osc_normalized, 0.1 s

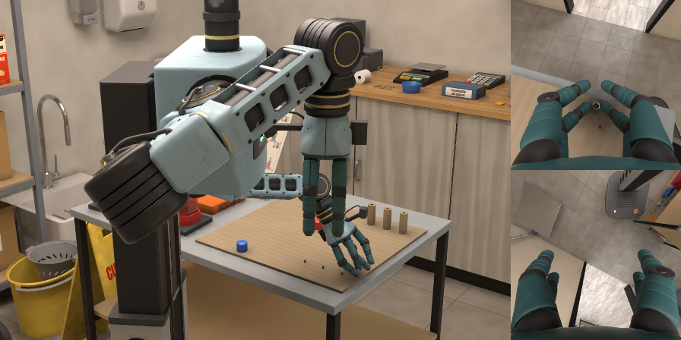R 241 -341 461, 0 0 -100, 0 100 0, 112, tips 19 -66 131, 19 66 131, -19 66 131, -19 -66 131. L 322 329 40, 55 -17 -82, -29 -96 0, 14, tips 18 15 131, 19 -15 131, -19 -15 131, -19 15 131. Base. Camera 257 -1265 839, -11 94 -33, 99 11 -1

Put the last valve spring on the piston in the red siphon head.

[0.000, 0.000, 0.000, 0.000, 0.000, 0.000, -1.00, 0.000, 0.000, 0.000, 0.000, 0.000, 0.000, 0.000, 0.000, 0.000, 0.000, 0.000, 0.000, 0.000, 0.000, 0.000, 0.000, 0.000, 0.000, 0.92, 0.000, -0.008, 0.000, 0.000, 0.008, 0.000, 0.000, 0.007, 0.000, 0.000, -0.008, 0.000, 0.000, 0.000, 0.000]
